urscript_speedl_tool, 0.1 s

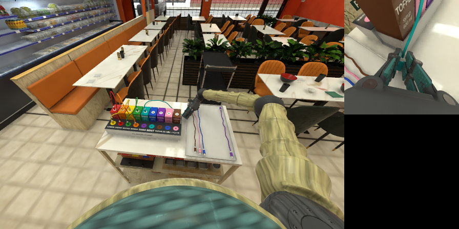R 114 745 704, -59 65 -47, -24 41 88, 14. Base. Head -11 46. Camera 1687, 0 72 70, 100 0 0

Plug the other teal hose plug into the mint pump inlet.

speedl(in_tool([0.030, -0.017, -0.063, -0.06, -0.03, 0.02]), a=5)
rq_move(255)
set_base([0.000, 0.000, 0.00])
set_head([0.00, 0.00])
